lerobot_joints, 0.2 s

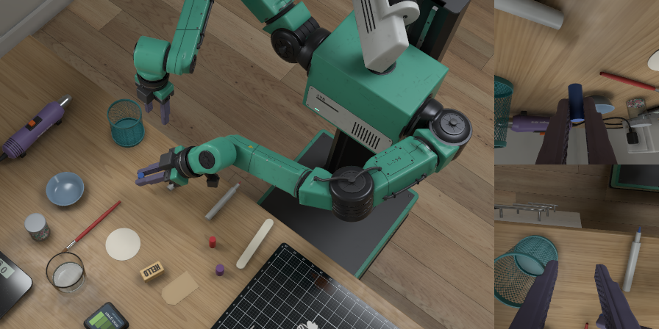R joints 11 122 -5 123 120 -79 26, 369 -368 130, 2 0 -100, 0 100 0, 40. L joints 90 -12 -103 74 59 -38 48, 496 -305 72, 39 -63 -67, 85 53 -1, 14. Torso joints 602. Camera 964 283 1571, -38 -25 -89, -62 78 5
{"right_j1.pos": 10.8, "right_j2.pos": 122.1, "right_j3.pos": -4.8, "right_j4.pos": 122.7, "right_j5.pos": 119.9, "right_j6.pos": -78.7, "right_j7.pos": 25.5, "right_grip.pos": 50, "left_j1.pos": 89.9, "left_j2.pos": -11.8, "left_j3.pos": -103.4, "left_j4.pos": 74.3, "left_j5.pos": 59.4, "left_j6.pos": -37.5, "left_j7.pos": 48.4, "left_grip.pos": 17, "t1.pos": 602.2}

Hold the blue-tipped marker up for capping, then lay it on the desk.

{"right_j1.pos": 6.1, "right_j2.pos": 121.8, "right_j3.pos": -0.9, "right_j4.pos": 127.4, "right_j5.pos": 118.4, "right_j6.pos": -75.0, "right_j7.pos": 32.0, "right_grip.pos": 50, "left_j1.pos": 92.6, "left_j2.pos": -2.4, "left_j3.pos": -101.2, "left_j4.pos": 87.4, "left_j5.pos": 55.4, "left_j6.pos": -40.4, "left_j7.pos": 56.4, "left_grip.pos": 0, "t1.pos": 603.8}
